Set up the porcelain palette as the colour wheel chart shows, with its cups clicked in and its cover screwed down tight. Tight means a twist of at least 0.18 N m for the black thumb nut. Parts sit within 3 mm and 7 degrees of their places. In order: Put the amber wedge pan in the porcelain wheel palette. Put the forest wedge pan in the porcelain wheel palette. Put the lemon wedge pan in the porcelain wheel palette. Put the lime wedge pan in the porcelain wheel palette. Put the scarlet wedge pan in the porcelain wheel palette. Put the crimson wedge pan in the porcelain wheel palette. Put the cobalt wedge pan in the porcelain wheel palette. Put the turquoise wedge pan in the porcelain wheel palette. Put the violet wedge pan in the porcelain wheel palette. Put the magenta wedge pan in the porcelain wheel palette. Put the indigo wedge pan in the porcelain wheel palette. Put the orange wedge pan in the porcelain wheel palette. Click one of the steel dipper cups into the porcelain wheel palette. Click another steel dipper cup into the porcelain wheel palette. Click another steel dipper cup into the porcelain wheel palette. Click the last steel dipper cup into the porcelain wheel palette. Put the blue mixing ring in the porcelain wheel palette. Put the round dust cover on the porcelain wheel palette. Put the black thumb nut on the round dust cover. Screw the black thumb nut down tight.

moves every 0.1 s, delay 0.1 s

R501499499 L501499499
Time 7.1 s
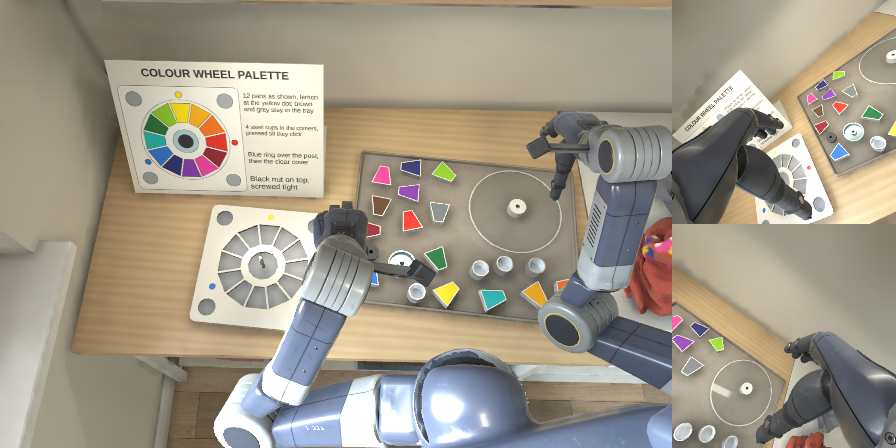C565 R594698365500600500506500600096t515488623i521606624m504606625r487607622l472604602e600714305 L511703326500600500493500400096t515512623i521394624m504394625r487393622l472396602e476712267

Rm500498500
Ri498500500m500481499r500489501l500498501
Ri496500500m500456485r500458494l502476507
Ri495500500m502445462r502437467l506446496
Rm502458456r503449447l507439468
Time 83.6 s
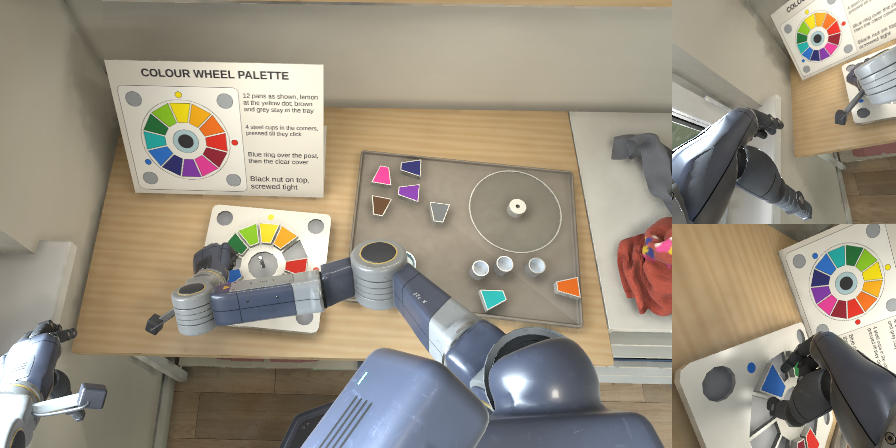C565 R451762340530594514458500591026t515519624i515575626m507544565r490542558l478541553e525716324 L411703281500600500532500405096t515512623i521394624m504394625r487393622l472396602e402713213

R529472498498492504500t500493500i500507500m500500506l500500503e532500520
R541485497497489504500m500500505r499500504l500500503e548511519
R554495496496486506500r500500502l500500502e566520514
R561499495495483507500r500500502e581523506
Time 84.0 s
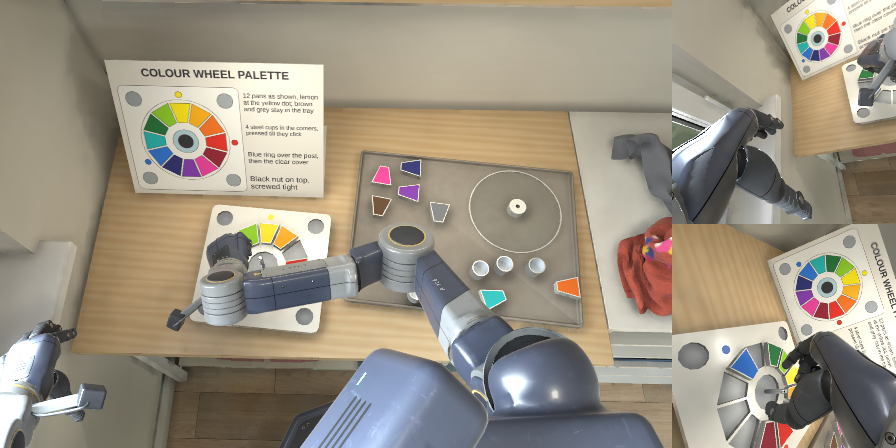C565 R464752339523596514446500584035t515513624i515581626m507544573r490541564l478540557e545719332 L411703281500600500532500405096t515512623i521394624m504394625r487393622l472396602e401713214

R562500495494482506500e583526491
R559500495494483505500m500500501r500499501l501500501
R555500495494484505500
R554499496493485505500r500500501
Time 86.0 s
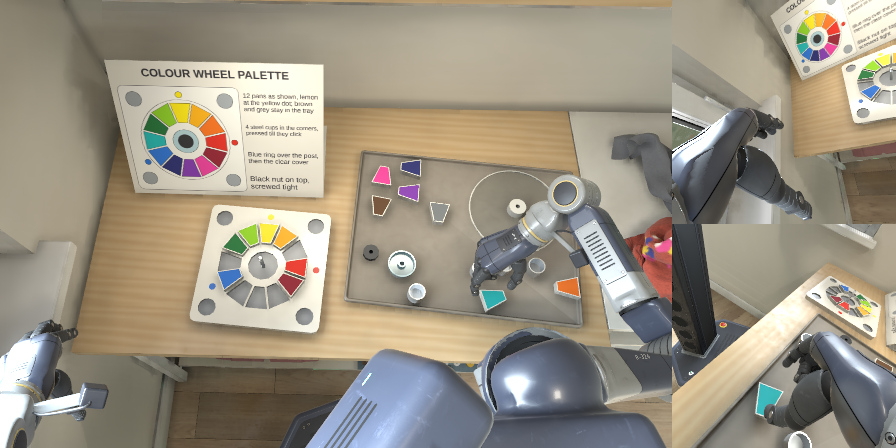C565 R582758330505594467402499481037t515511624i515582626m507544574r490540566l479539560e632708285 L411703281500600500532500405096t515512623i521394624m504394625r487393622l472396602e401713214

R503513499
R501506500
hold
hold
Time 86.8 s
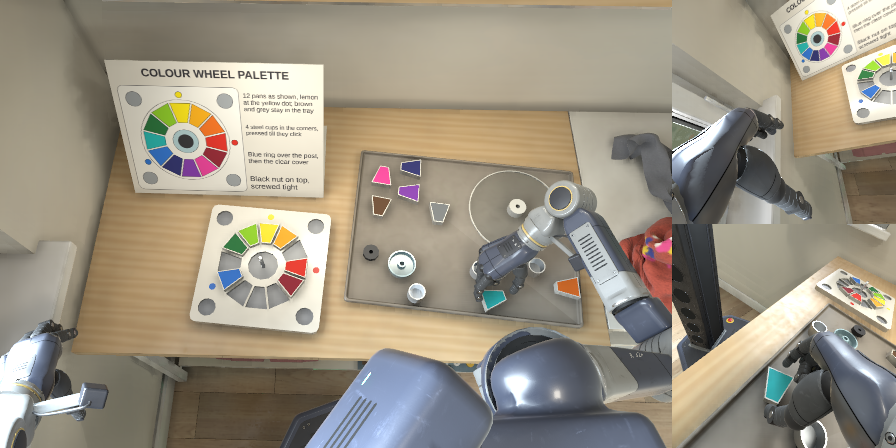C565 R585766330508594467402500478037t515511624i515582626m507544574r490540566l479539560e630711285 L411703281500600500532500405096t515512623i521394624m504394625r487393622l472396602e401713214

R500508498t500506500i500493500
R501505499i501495500m500500499r500500499l500500499
Rt500502500i500497500m499500500r499500500l501500500
R500501499500499500500t500504500i500495500r499500500
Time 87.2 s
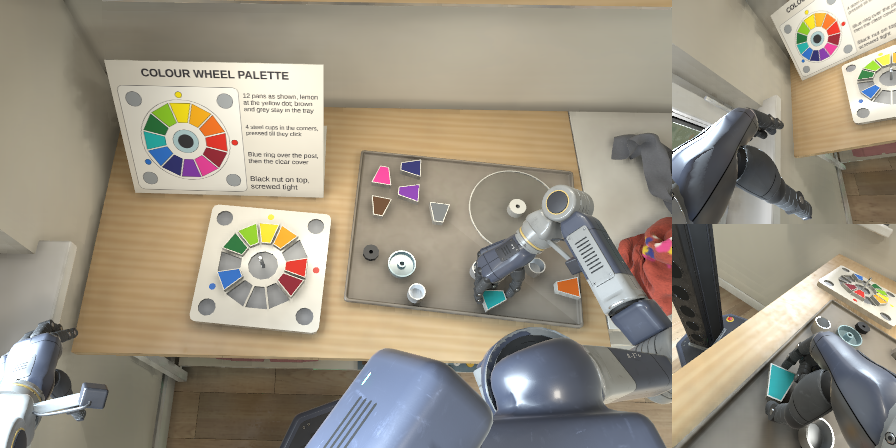C565 R585769330507594467402500478029t515516624i515577626m507544574r490540566l479539559e630712285 L411703281500600500532500405096t515512623i521394624m504394625r487393622l472396602e401713214

Ri500494500r500500501
Rt500504500i500497500
Ri500494499r500500499l500500499
Rt501510499i501489498m501500497r500500497l500500498
Rt501515497i502484496l500500497
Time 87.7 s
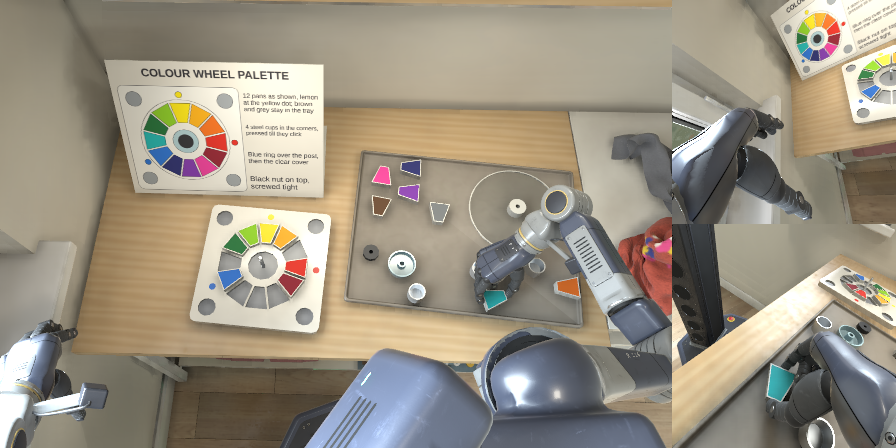C565 R585769330508594467403500477026t515518625i515574626m506544573r490540565l479539559e630712285 L411703281500600500532500405096t515512623i521394624m504394625r487393622l472396602e401713214

Rm500500497r500500497
Rt501516497i502484497m500500497r500500497l501501497
Rm500500497r500500497
Ri501485497m500500497r500500497l501501498
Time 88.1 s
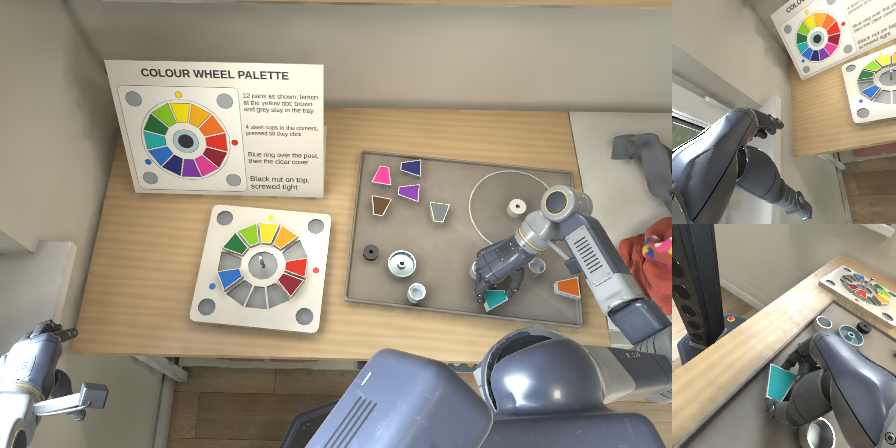C565 R585769330508594467403500478025t515518624i515573625m506544569r490540562l479540555e630712285 L411703281500600500532500405096t515512623i521394624m504394625r487393622l472396602e401713214

Rm500500497r500500497l500500498
hold
R500494500i502485497m500500497r500501497l500500498
R500486500e504491501
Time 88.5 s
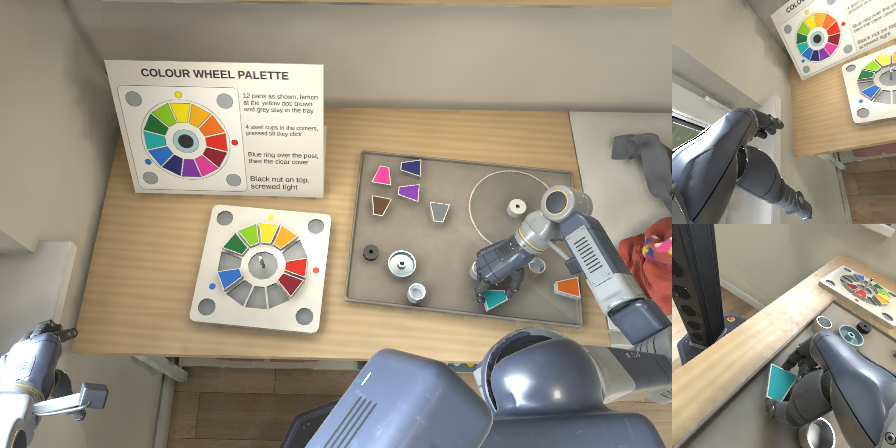C565 R585769330508594467403500478025t515518624i514573625m506544566r490540559l479540553e630712285 L411703281500600500532500405096t515512623i521394624m504394625r487393622l472396602e401713214

R500475499
R500465499m500501498r500501499l500501499e507483501
R495464500500501500500e508477505
R487471501e507477508
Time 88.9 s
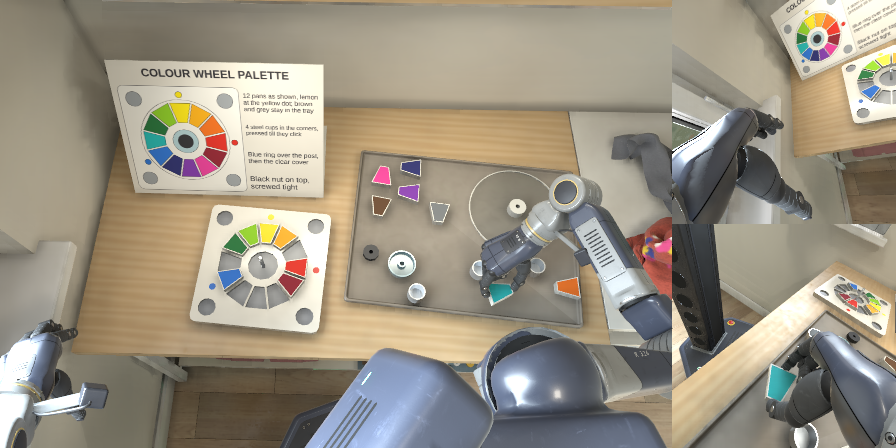C565 R584755330508594467402500478026t515518624i515573625m506545563r490541557l478541552e633704286 L411702281500600500532500405096t515512623i521394624m504394625r487393622l472396602e402713214

R477482502499502500500r499501499l500501499e501488513
R466492504500503500500e496500516
R455498506500503500500e492507521
R446500507500503500500
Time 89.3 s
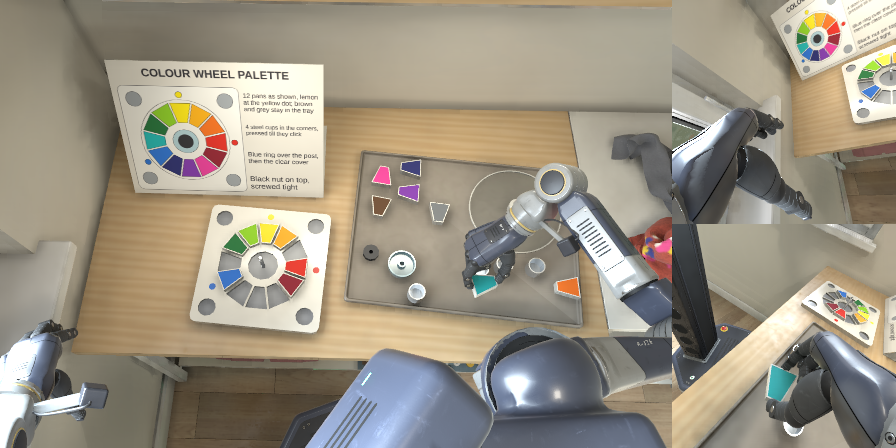C565 R570751332507594466402501481026t515518624i515573625m506545563r490542556l478542551e632702293 L411703281500600500532500405096t515512623i521394624m504394625r487393622l472396602e401713214

R441500508500504501500
R439499508501505501500
R439499508501505500500
R439499508501504500500
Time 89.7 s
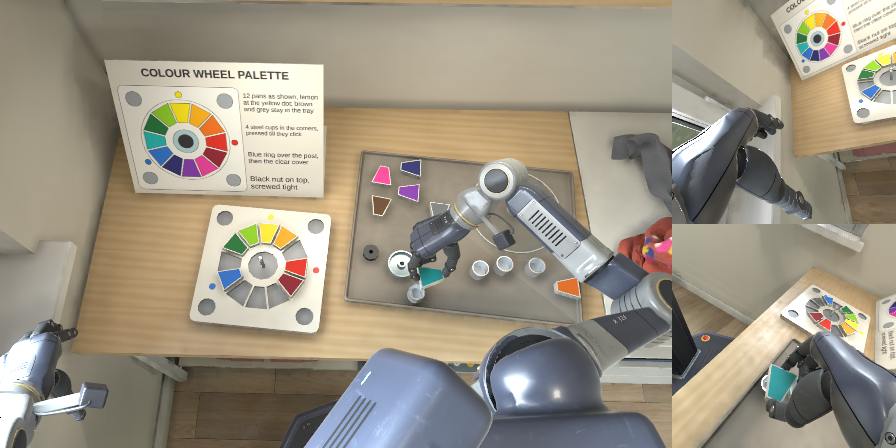C565 R543751336505594466401501487026t515518624i515573625m506545563r490542556l478542551e623707308 L411703281500600500532500405096t515512623i521394624m504394625r487393622l472396602e401713214

R439500508501505501500e470504537
R439500508501505501500e467501536
R440500509501505500500e462500536
R440500509501505500500e459499534
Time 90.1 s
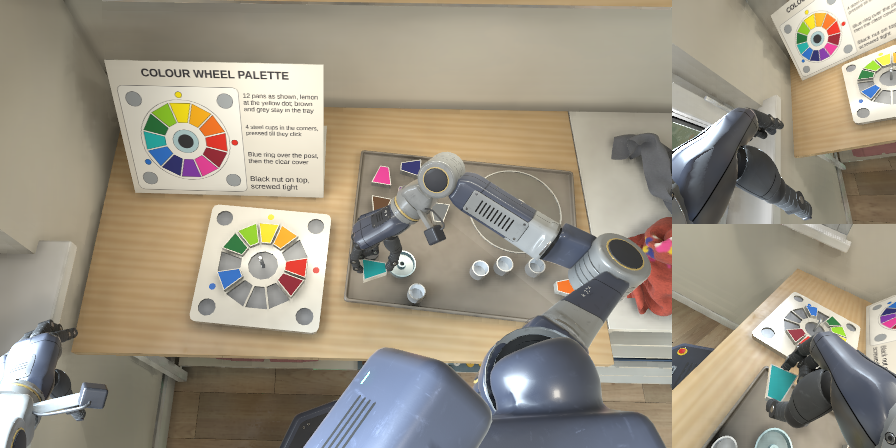C565 R516751339503594466400501494026t515518624i515573625m506545563r490542556l478542551e608708325 L411703281500600500532500405096t515512623i521394624m504394625r487393622l472396602e402713213

R439500509501505501500e456498531
R439499509501504501500e453497528
R439499509501504501500e451496524
R440500509501505500500e449494520
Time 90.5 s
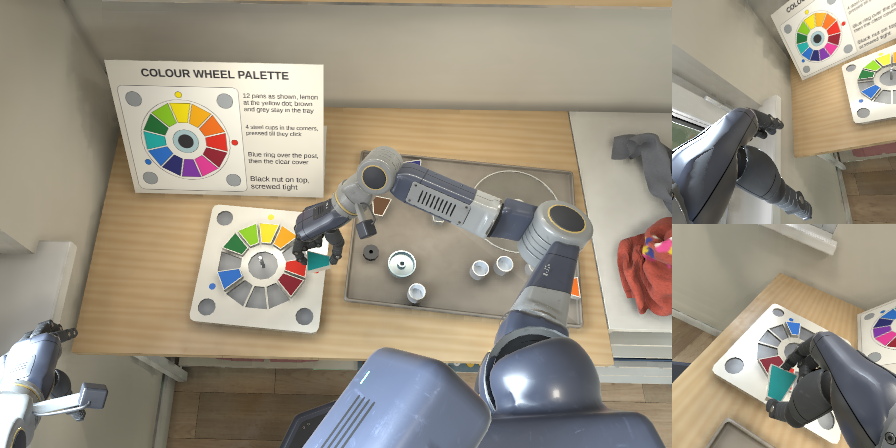C565 R489751343501594465400501499026t515518624i515573625m506545563r490542556l478542551e588706337 L411703281500600500532500405096t515512623i521394624m504394625r487393622l472396602e401713213

R440500510501505500500e447493516
R440499510501505501500e445493512
R444500509501505501500e447494507
R451500508501504501500e452494502
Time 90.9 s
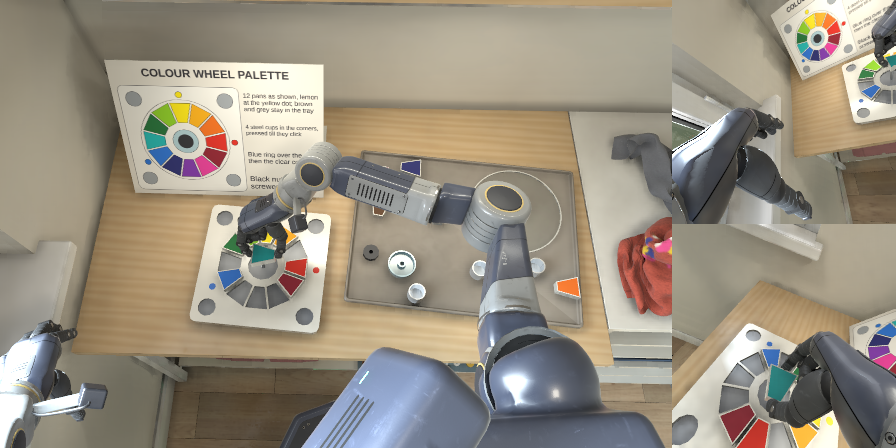C565 R463751347499594465400501506026t515518624i515573625m506545563r490542556l478542551e564703343 L411703281500600500533500405096t515512623i521394624m504394625r487393622l472396602e401713213

R461507506501503500500
R473519505
R485527504501502501500
R494528503t500516497r500501500
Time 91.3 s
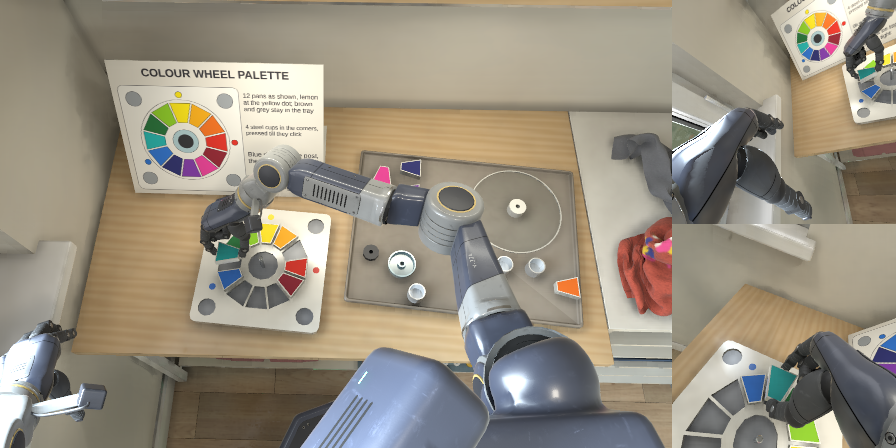C565 R450758349498594466400502509026t515518624i515573625m506545563r490542556l478542551e550705341 L411703281500600500533500405096t515512623i521394624m504394625r487393622l472396602e402713213

R499522502
R501514500
R502507499
R501503500501500500500
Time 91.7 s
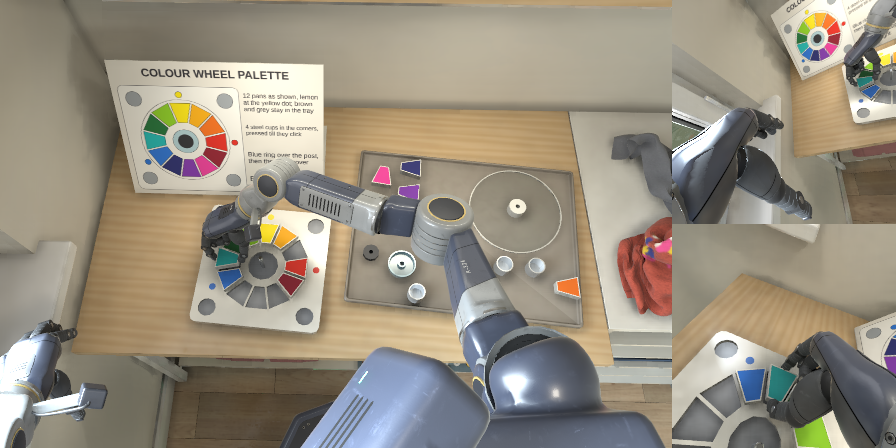C565 R449765349497594466400501510026t514518624i515573625m506545563r490543556l478542551e549709339 L411703281500600500532500405096t515512623i521394624m504394625r487393622l472396602e402713213

R501500500
hold
hold
R502500499
R502500499500501500500
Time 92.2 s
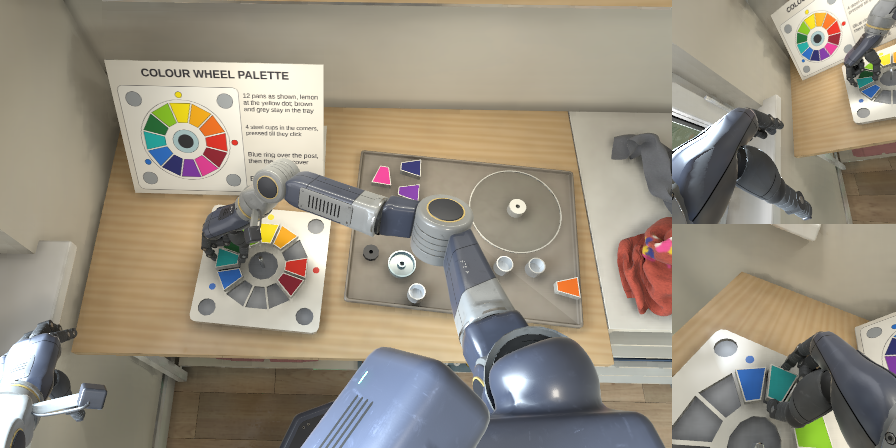C565 R449765349498594467400501510026t514518624i515573625m506545563r490543556l478542551e549709339 L411703281500600500532500405096t515512623i521394624m504394625r487393622l472396602e402713213

R502502499
R502504499
R502505500e499500500
R501504500
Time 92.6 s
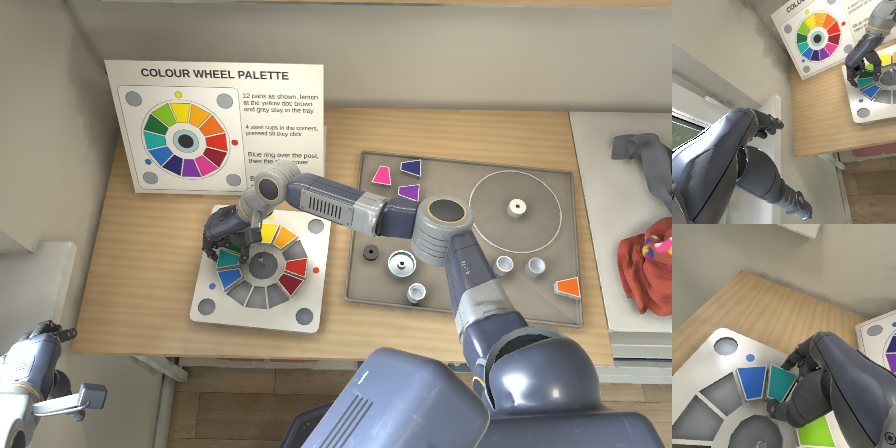C565 R450767349498594466401501511026t514518624i515573625m506545563r490543556l478542551e549709339 L411703281500600500532500405096t515512623i521394624m504394625r487393622l472396602e402713213

hold
hold
R501501499t501512498i502489498
R501502499t500504500i500496500
Rt500499500i500501500
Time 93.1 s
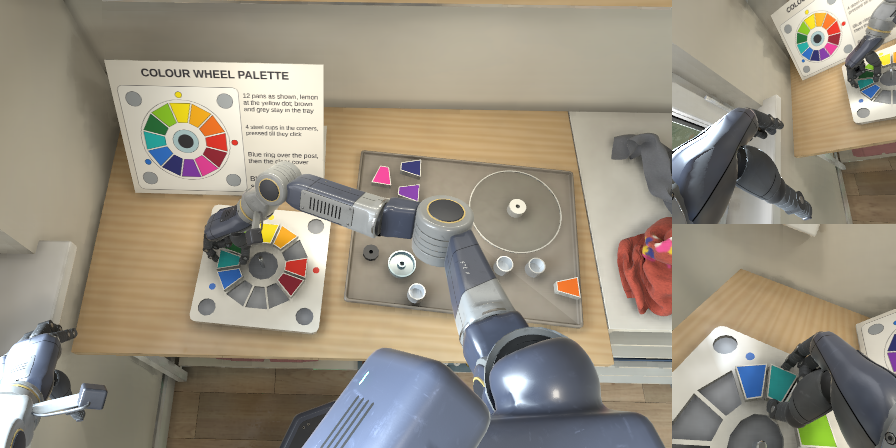C565 R449768349497594467401501511026t514518624i515573626m506545563r490543556l478542551e549709339 L411703281500600500532500405096t515512623i521394624m504394625r487393622l472396602e402713213

R502500499t500498500i500502500
R502493499t500497500i500504500
R502481499t500496500i500505500
R505468501t500496500i500506500m500499505r500498503l500498504
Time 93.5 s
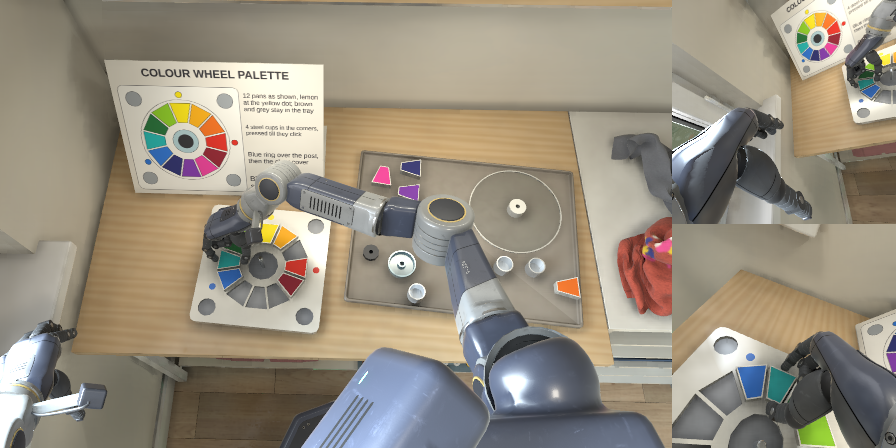C565 R450764349497594466401501511032t514514624i515577626m506545563r490543556l478542551e550708339 L411703281500600500532500405096t515512623i521394624m504394625r487393622l472396602e402713213

R510463503501500500500t501499500i500504500m500498507r500497504l500499503e512482509
R520472506502500500500t501498500i500504500m500498508r500498506l501498506e520486508
R531485511503500500500m500500506e528494505
R543494517504500500500t500499500m500501504l500500503e537497503
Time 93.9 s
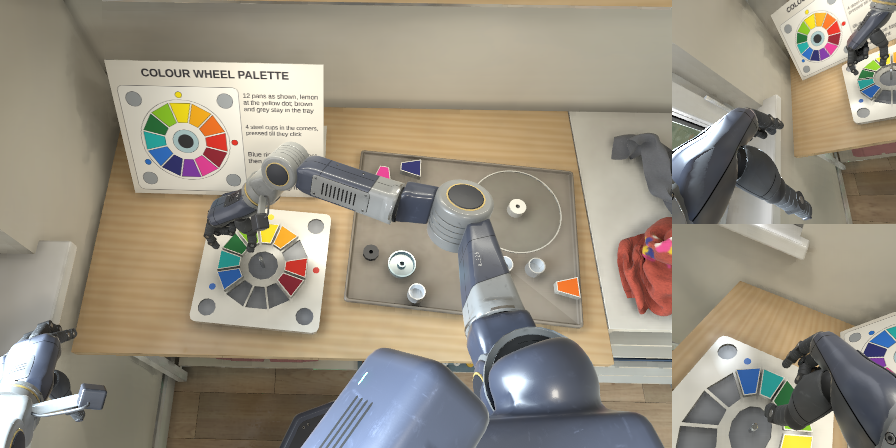C565 R456753352497595469401501511035t515512624i515581626m506543571r490540561l478540556e555703342 L411703281500600500532500405096t515512623i521394624m504394625r487393622l472396602e401713213

R552497521505500499500r500500502l500500502
R558499522505500499500r500500502
R560499522505500499500m500500501r500500502e546502492
R560499523506500500500r500500502l501500501e545500490
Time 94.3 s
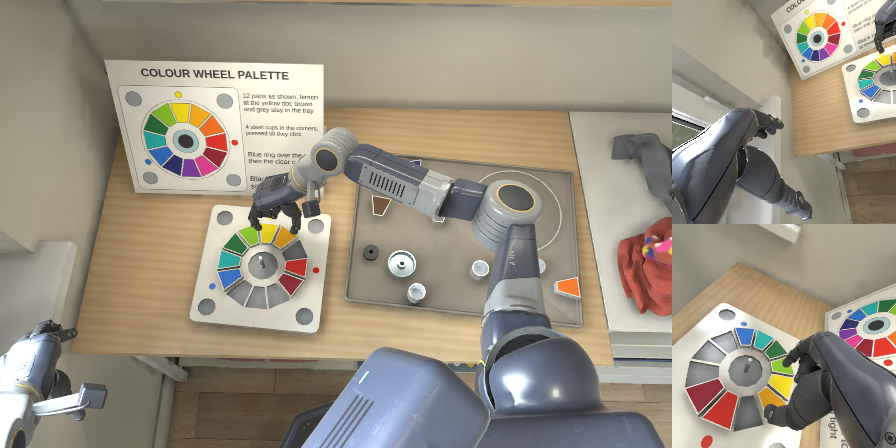C565 R481752363498597477401501512037t515511624i515582626m506544574r490540564l478539558e579703341 L411703281500600500532500405096t515512623i521394624m504394625r487393622l472396602e402713213

R560499524506500499500e542500487
R560500524506500499500e538501485
R560500524506500499500e534501484
R560500523506500499500e532500483
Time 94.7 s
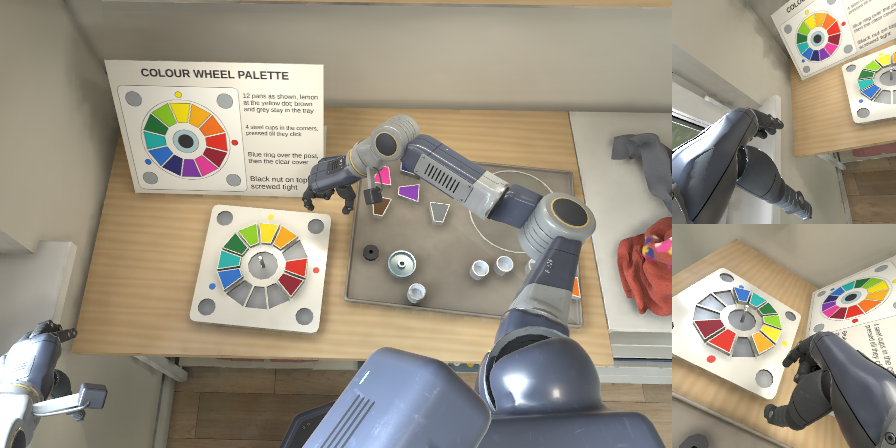C565 R508752374498599487401500512037t515511624i515582626m506544574r490540566l479539559e597703334 L411703281500600500532500405096t515512623i521394624m504394625r487393622l472396602e402713213

R560501523506500499500e528500483
R559508523506500499500e523504483
R556517522505500499500e517508484
R547523518505500499500e511510487
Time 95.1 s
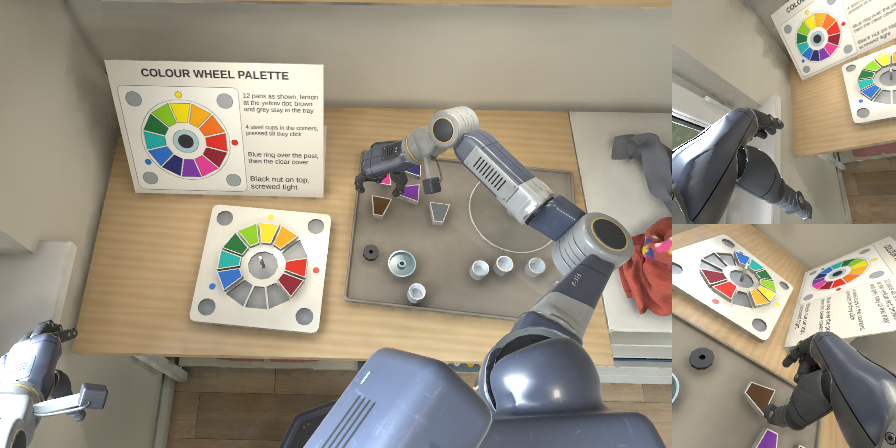C565 R530755383499600495401500512037t515511624i515582626m506544574r490540566l479539559e606704328 L411703281500600500532500405096t515512623i521394624m504394625r487393622l472396602e402713213

R537524514504501499500e506510490
R524519509e502507494
R514511505501500500500
R506504502
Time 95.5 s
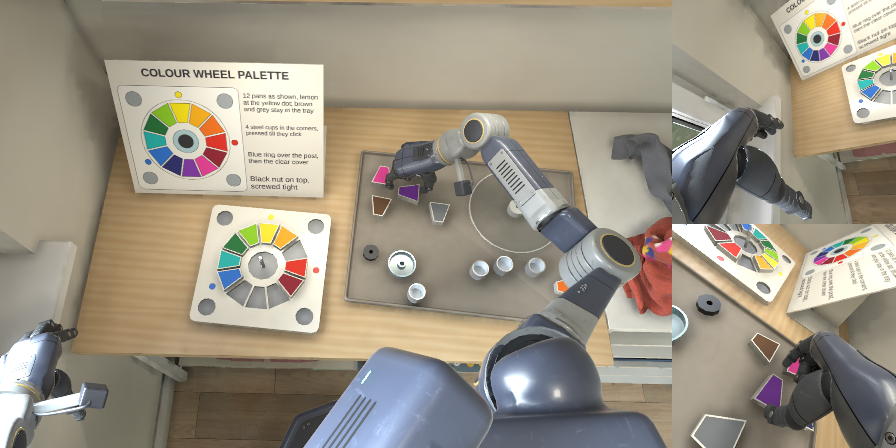C565 R545764389500600499401500513037t515511624i515582626m506544574r490540566l479539559e609709323 L411702281500600500532500405096t515512623i521394624m504394625r487393622l472396602e402713213

hold
hold
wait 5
R500502499
R500504499501500500500
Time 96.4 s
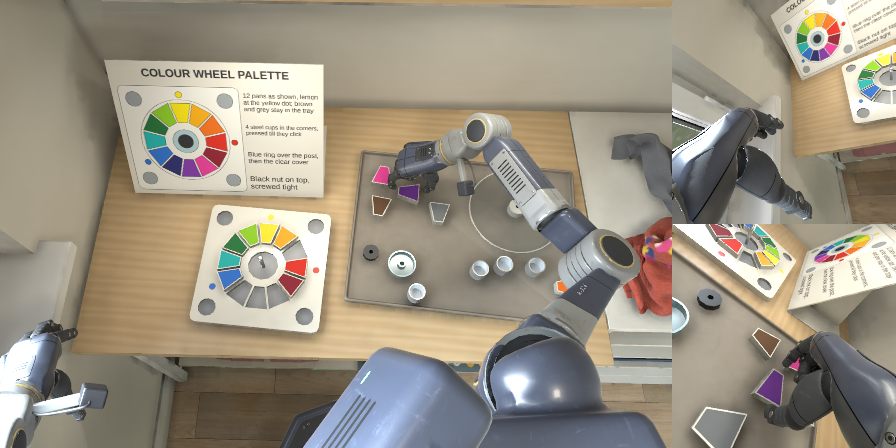C565 R545765389500600499401500512037t515511624i515582626m506544574r490540566l479539559e609709323 L411703281500600500532500405096t515512623i521394624m504394625r487393622l472396602e402713213

R500507499
R500509499t500504500i500496500
R500508499t500506500i500493500
R500505499i500495500m500500499
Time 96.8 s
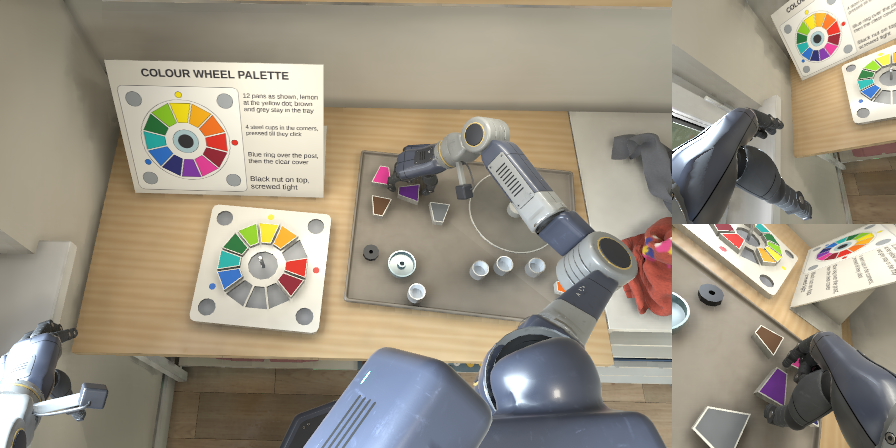C565 R545768389500600500401500512034t515513624i515580626m506544574r490540566l479539559e608711322 L411703281500600500532500405096t515512623i521394624m504394625r487393622l472396602e402713213

Rt500502500i500497500m499500500
Rt500504500i500495500m499500500
Ri500494500m500500501
Rt500504500i500494500
Rt501504499i501495499m501500500
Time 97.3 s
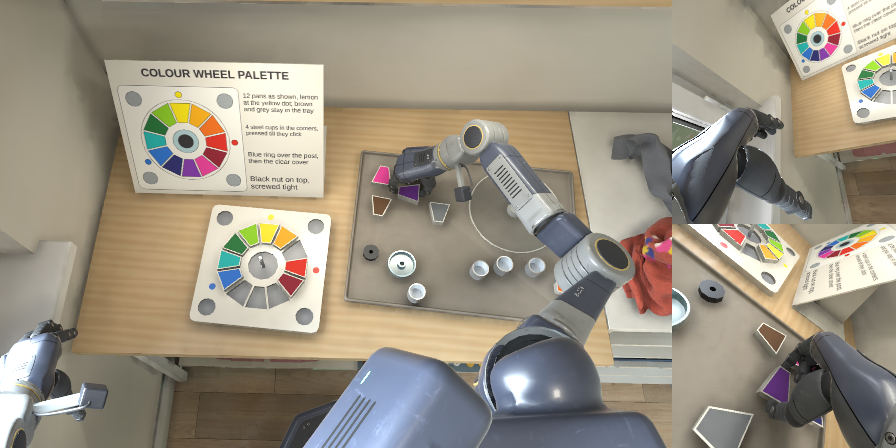C565 R545769389500600500401500512026t515517625i515574626m506543574r490540566l479539559e608711322 L411703281500600500532500405096t515512623i521394624m504394625r487393622l472396602e402713213

Rt501510498i501490498m500500497r500500497l500500498
Rt501515497i502486497
Rm500500497r500500497l501500497
Rt501516498i502485497m500500497r500500497
Rm500500497l501501498
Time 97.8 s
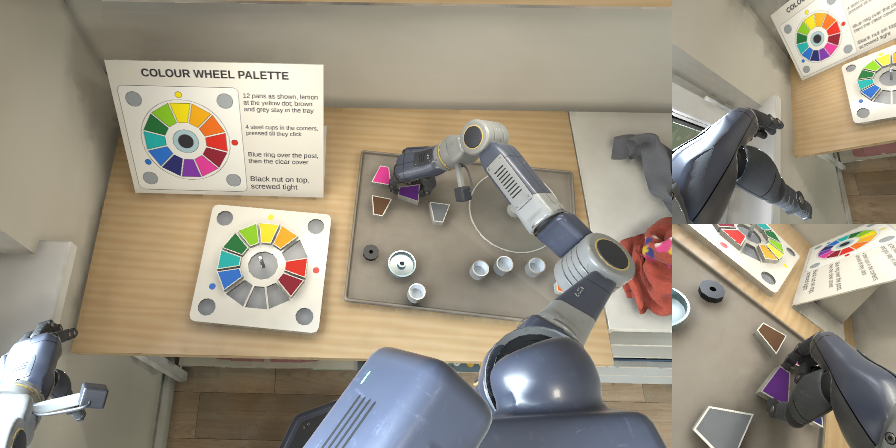C565 R545769389500600500401500512025t515519624i516573626m506543570r490540562l479539556e608711322 L411703281500600500532500405096t515512623i521394624m504394625r487393622l472396602e402713213

Rm500500497r500500497l500500498
R500498499
R500490499t501515497m500500497r500501497l500500498
R500479499
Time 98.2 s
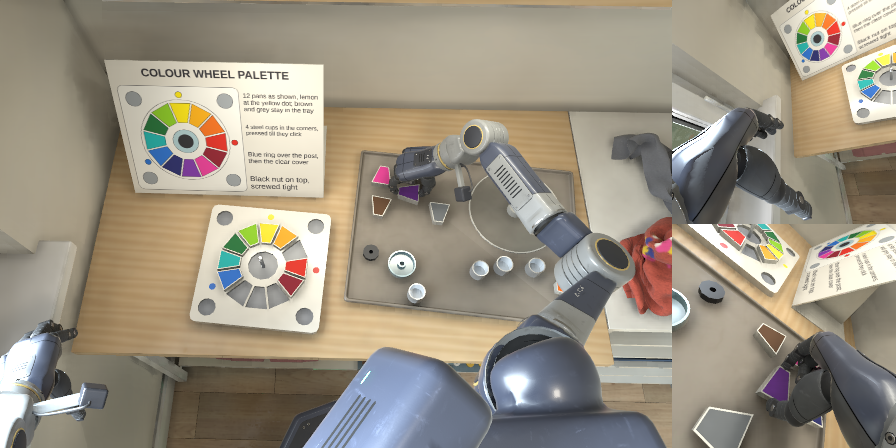C565 R545769389500600500401500512025t515519625i516574626m506544568r490540560l479539554e608711322 L411703281500600500532500405096t515512623i521394624m504394625r487393622l472396602e402713213

R498467497500502500500m500500497r500501498l500501498e508484503
R494461494500504500500e510480502
R485467487500509500500m500501498r500501498l500501498
R475478480500514500500
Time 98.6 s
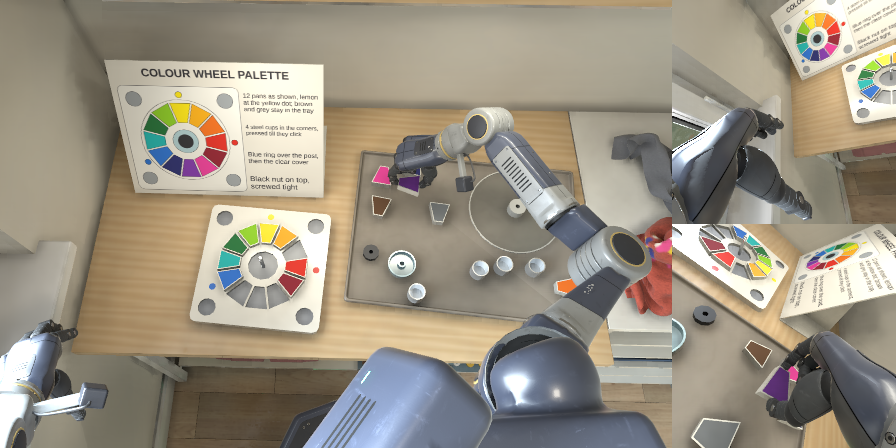C565 R541753386500600500402500519025t515519625i516574626m506544564r490541557l478541552e613704322 L411702281500600500532500405096t515512623i521394624m504394625r487393622l472396602e402713213

R465490473500520500500
R457496467500524499500m500501499r499501499l500501500
R455499465500526500500e494500506
R455499466500526500500e485505512
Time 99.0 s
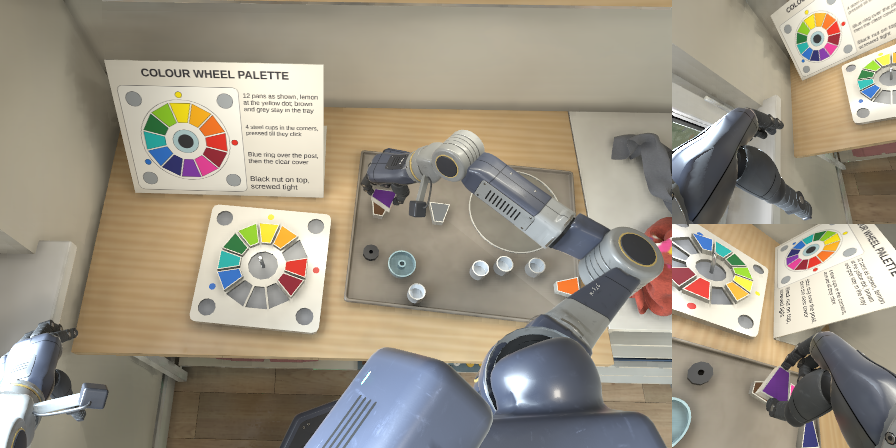C565 R524751373501600500414501550025t515519625i516574626m506545563r490542556l478542551e614703322 L411703281500600500533500405096t515512623i521394624m504394625r487393622l472396602e402713213

R454500465500526500500
R453499464500527500500
R451499464501529501500
R449499463501530501500e430516528
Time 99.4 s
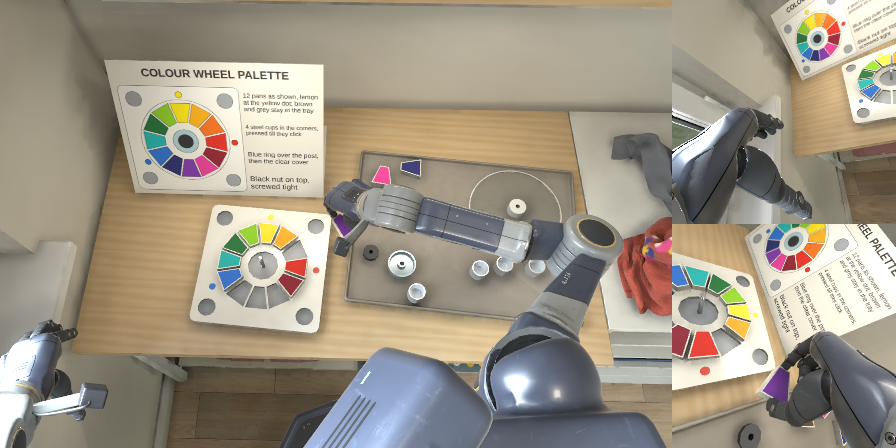C565 R503751358501600500440501580026t515519625i516574626m506545563r489543556l478542551e597709331 L411703281500600500533500405096t515512623i521394624m504394625r487393622l472396602e402713213

R448499462500530500500e417512525
R449499462500530499500e408509515
R450500462500529499500e408507503
R453500464501527500500e413504492
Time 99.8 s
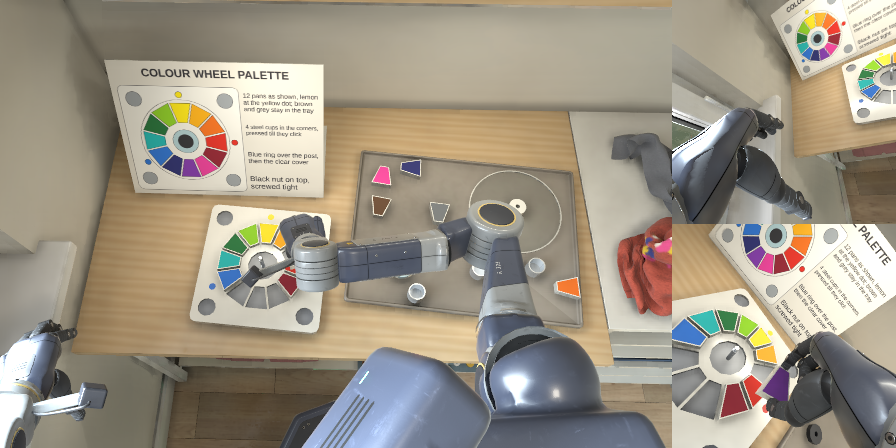C565 R484751344502600500475501597026t515519625i516574626m506545563r489543556l478542551e570713338 L411703281500600500532500405096t515512623i521394624m504394625r487393622l472396602e402713213

R460506468501523500500e429504484
R469516474500518500500e448505481
R480525482500512500500
R490528491500507500500
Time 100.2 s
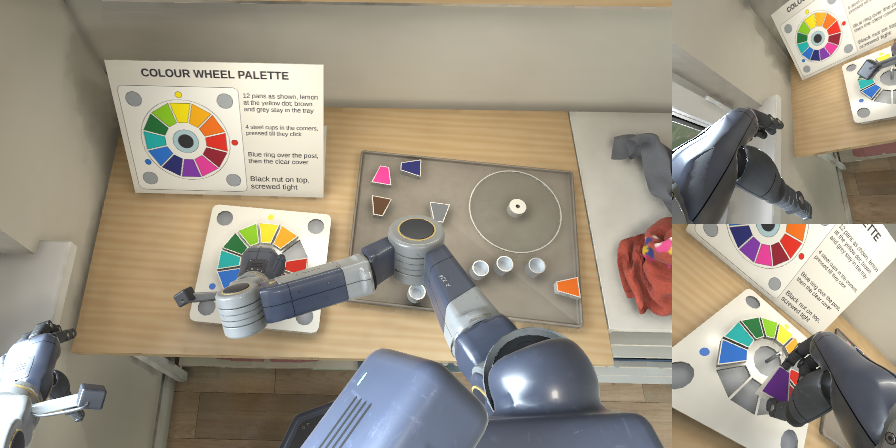C565 R467756331502600500507500600026t515519625i516574626m506545563r489543556l478542551e539715333 L411703281500600500533500405096t515512623i521394624m504394625r487393622l472396602e401713214

R496524496
R500516499
R501508499
hold
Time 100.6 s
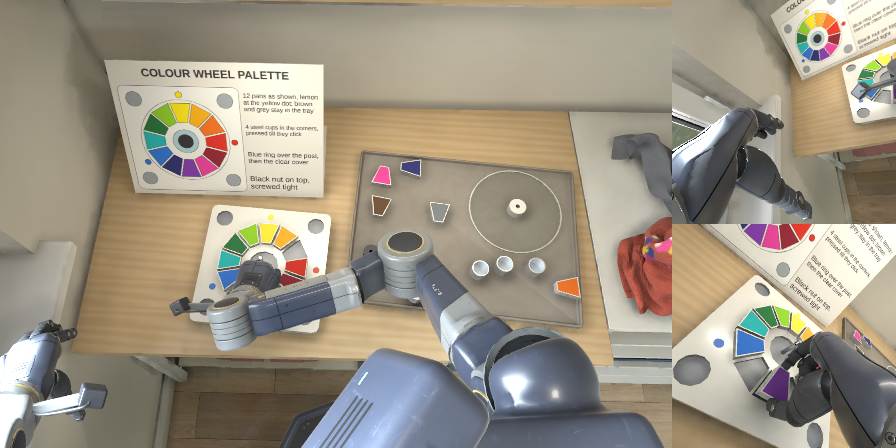C565 R465765330502600499511500599026t515519625i516574626m506545563r489543556l478542551e535719328 L411703281500600500532500405096t515512623i521394624m504394625r487393622l472396602e401713214

hold
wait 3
R502499500t503515497i501485497
hold
hold
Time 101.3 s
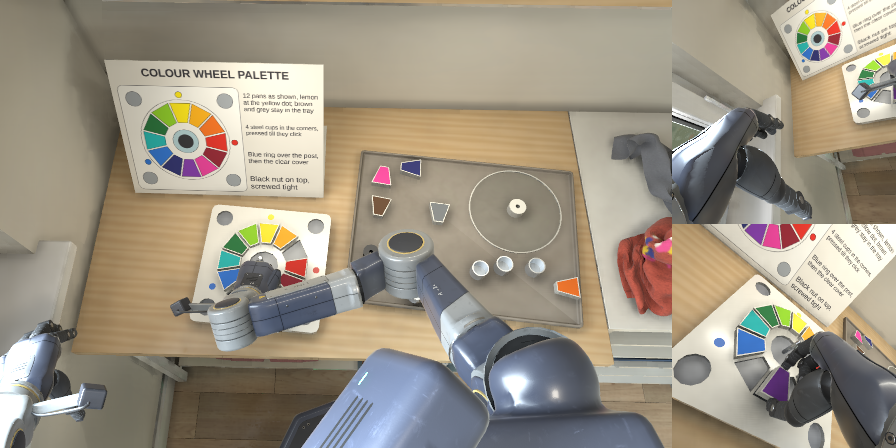C565 R465765330502600500511500599026t515519625i516574626m506545563r489543556l478542551e535719328 L411703281500600500532500405096t515512623i521394624m504394625r487393622l472396602e401713214

hold
R501500499t500515497
R501501499
R501503499
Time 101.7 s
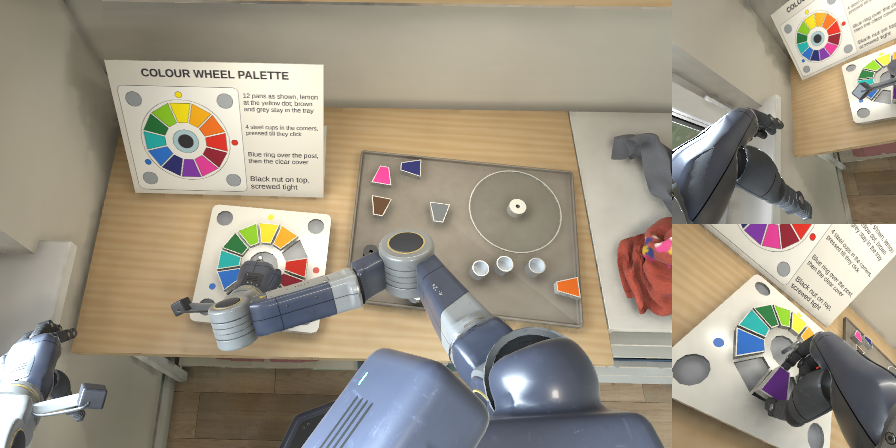C565 R465765330502600500511500599026t517519625i515574626m506545563r489543556l478542551e536719328 L411703281500600500532500405096t515512623i521394624m504394625r487393622l472396602e401713214

R501505499
R501505499
R501504499
hold
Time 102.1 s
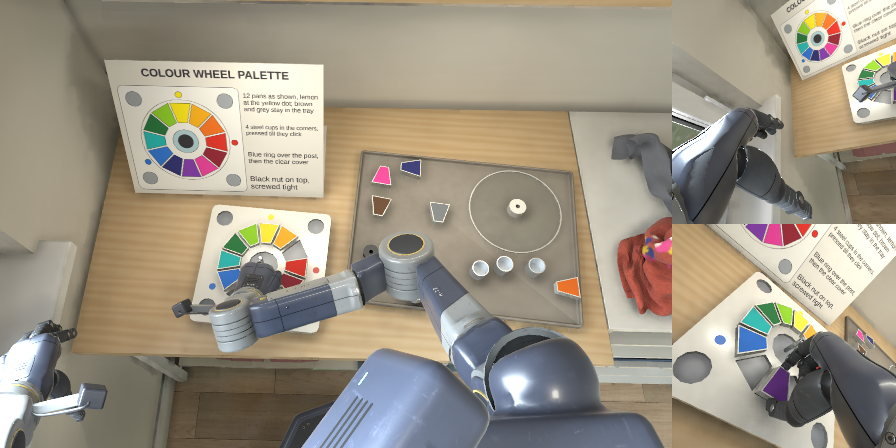C565 R465767330502600500511500599026t516519624i515574626m506545563r489543556l478542551e536720328 L411703281500600500532500405096t515512623i521394624m504394625r487393622l472396602e401713214

hold
R501501499t500511498i501488498
Rt500504500i500496500
R501502499t500499500i500501500
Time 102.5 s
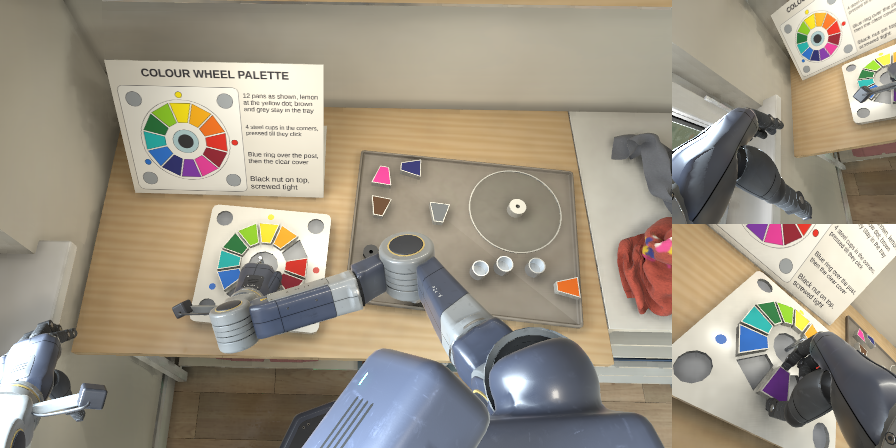C565 R465768330502600500511500599026t516518625i515574626m506545563r489543556l478542551e536720328 L411703281500600500532500405096t515512623i521394624m504394625r487393622l472396602e401713214

R501500499t500498500i500502500
R502493499t500497500i500504500
R502482500t500496500i500504500e498491505
R503470502t500496500i500505500m500499505r500500503l501498503e498486508
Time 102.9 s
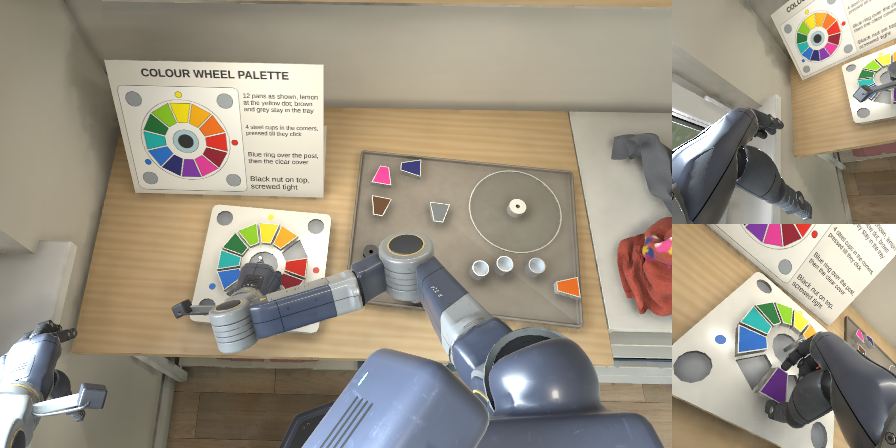C565 R466764330502600500510500599031t515515625i515577626m506545563r489543556l478542551e535719329 L411703281500600500532500405096t515512623i521394624m504394625r487393622l472396602e401713214

R506464505500501500500t500498500m500498507r500499504l500499503e500486509
R513472512t500497500i500504500m500498507r501498507l500499504e509491510
R520483520500501500500t500498500i500502500m500500506r500499504e519495512
R529493529m500500505r500500504l501498504e531498513
